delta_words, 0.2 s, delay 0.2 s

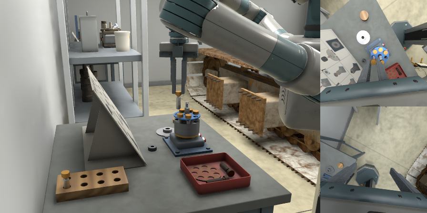R 255 137 1562, 0 100 0, 82 0 58, 128. L 63 258 1024, 0 100 0, 98 0 -18, 21. Base. Camera 470, 0 30 95, 100 1 0

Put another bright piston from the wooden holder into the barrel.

R right 0 L left 2 down 43 near 2 tipaway 0 close 9 B500500500
